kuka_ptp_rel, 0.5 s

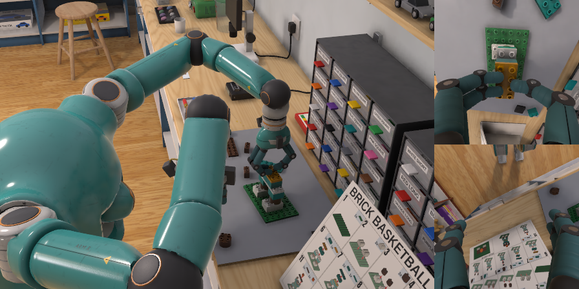R joints 124 63 -60 120 118 -101 6, 365 -103 277, 0 1 -100, 9 100 1, 126, tips 0 -75 146, 12 74 147, -12 74 147. L joints 97 82 -69 109 -85 85 73, 487 287 105, 1 -1 -100, 91 41 1, 9, tips 0 14 127, 12 -12 127, -12 -12 127. Torso joints 403. Base. Camera 446 -827 955, -8 82 -57, 100 9 -1

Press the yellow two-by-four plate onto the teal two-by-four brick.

R: PTP_REL {A1 -0.02, A2 0.30, A3 0.15, A4 0.43, A5 0.16, A6 0.10, A7 0.16}
L: PTP_REL {A1 1.77, A2 0.07, A3 1.10, A4 -0.13, A5 1.43, A6 2.32, A7 0.30}
L: GRIP(5.9)
L: SET_thumb({thumb_x 0.0, thumb_y -5.0, thumb_z -2.7})
L: SET_index({index_x 0.0, index_y 4.6, index_z -1.3})
L: SET_middle({middle_x 0.0, middle_y 5.4, middle_z -2.5})
